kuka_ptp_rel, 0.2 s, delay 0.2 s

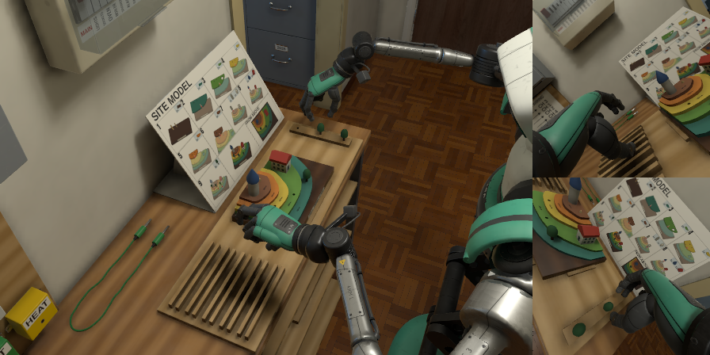R joints 58 61 -44 94 77 -63 -7, 576 -298 92, 0 0 -100, 86 50 0, 37, tips 15 21 124, 24 73 125, 6 73 125, -10 40 66, -22 39 59. L joints 62 71 -72 132 -1 -52 81, 538 175 128, 58 -8 -81, -80 13 -59, 66, tips 15 -7 124, 24 -87 126, 6 -87 125, -10 -41 66, -22 -39 60. Torso joints 230. Base. Camera 190 780 973, 33 -63 -70, -90 -43 -4

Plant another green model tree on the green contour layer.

R: GRIP(37.4)
L: GRIP(65.3)
